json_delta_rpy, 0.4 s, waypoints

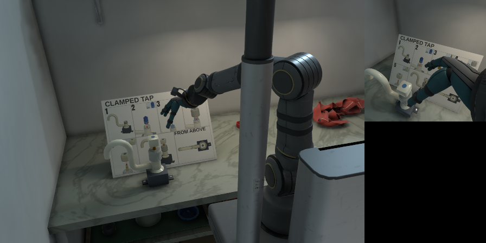R 431 259 249, 1 59 -81, 100 -1 0, 81, tips 13 -10 103, 20 89 104, 5 90 105. Base. Camera -541 378 742, 87 -16 -46, -20 -98 -6

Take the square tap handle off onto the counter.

{"arm": {"position": {"x": -7.3, "y": 9.8, "z": -12.7}, "rotation": {"roll": -1.2, "pitch": -0.2, "yaw": 2.8}, "thumb": {"thumb_x": 0.0, "thumb_y": 0.1, "thumb_z": 0.0}}, "base": {"forward": 0.1, "left": 0.0, "turn_left": 0.0}}
